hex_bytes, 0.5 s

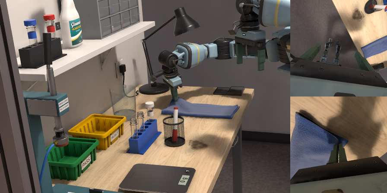R 91 655 1917, 11 97 21, -39 -15 91, 4. L 336 387 1434, 0 100 0, -40 0 92, 110. Camera 702, -3 32 95, 100 8 0

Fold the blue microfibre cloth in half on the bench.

7D38AC900739743833F22800800800800800800000
